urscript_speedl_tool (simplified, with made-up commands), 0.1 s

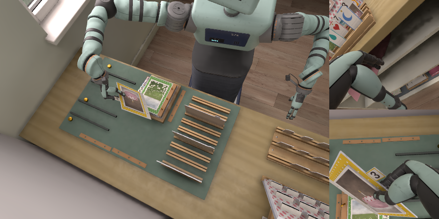R -274 852 414, 73 68 -2, -63 66 -41, 1, tips 13 29 105, 17 41 105, 4 44 105. L 520 1111 430, 0 100 1, 26 -1 96, 81, tips 13 10 103, 18 -89 104, 3 -90 105. Base. Camera 1832, -10 92 37, 99 10 0

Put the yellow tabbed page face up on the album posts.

right: speedl(in_tool([-0.127, 0.003, -0.027, 0.34, 0.44, 0.47]), a=5)
right: rq_move(254)
right: set_thumb([0.000, 0.000, 0.000])
right: set_index([0.000, 0.000, 0.000])
right: set_middle([0.000, 0.000, 0.000])
left: speedl(in_tool([0.000, 0.000, 0.000, 0.00, 0.00, 0.00]), a=5)
left: rq_move(0)
left: set_thumb([0.000, 0.000, 0.000])
left: set_index([0.000, 0.000, 0.000])
left: set_middle([0.000, 0.000, 0.000])
set_base([0.000, 0.000, 0.00])
